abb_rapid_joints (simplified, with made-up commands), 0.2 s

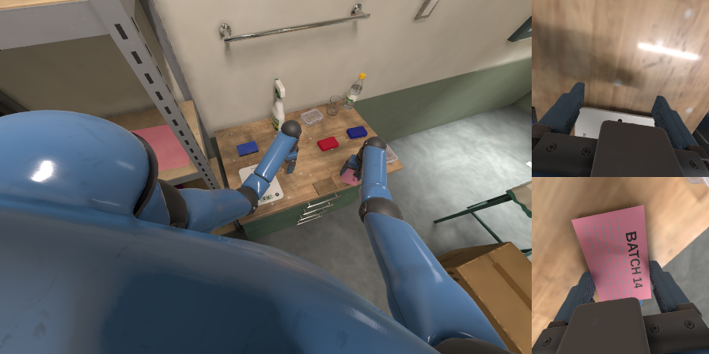R joints -5 45 40 0 -85 1, 672 -160 22, 0 0 -100, 8 -100 0, 76. L joints -7 23 85 0 -109 -37, 566 152 67, 0 0 -100, -70 -71 0, 94. Torso joints 680. Camera 91 28 788, 44 21 -87, 44 -90 0
T_ROB_R: MoveAbsJ [-5.4,44.5,40.4,0.0,-85.0,0.7], v10, fine, tool0;
T_ROB_R: g_MoveTo 75.6;
T_ROB_L: MoveAbsJ [-7.4,23.2,85.3,0.2,-108.5,-37.0], v10, fine, tool0;
T_ROB_L: g_MoveTo 94.0;
Set_torso [679.8];

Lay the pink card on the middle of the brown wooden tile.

T_ROB_R: MoveAbsJ [-8.2,37.4,56.3,0.0,-93.7,14.4], v400, fine, tool0;
T_ROB_R: g_MoveTo 73.0;
T_ROB_L: MoveAbsJ [-7.4,23.1,85.4,0.2,-108.6,-37.0], v10, fine, tool0;
